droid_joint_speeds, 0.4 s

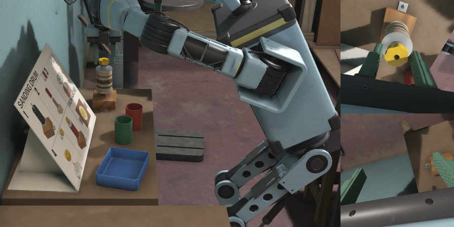R joints 154 39 -88 109 -56 103 -105, 401 -161 284, 0 0 -100, 0 100 0, 110. L joints 140 4 -101 63 -68 91 -25, 575 5 168, 0 0 -100, -99 -13 0, 46. Torso joints 369. Camera 365 1787 929, -1 -88 -47, -100 -1 4

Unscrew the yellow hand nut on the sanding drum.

[0.00, 0.00, 0.00, 0.00, 0.00, 0.00, 0.00, 0.00, -0.13, 0.02, 0.23, 0.01, -0.21, 0.12, -2.16, 0.58, 0.000]
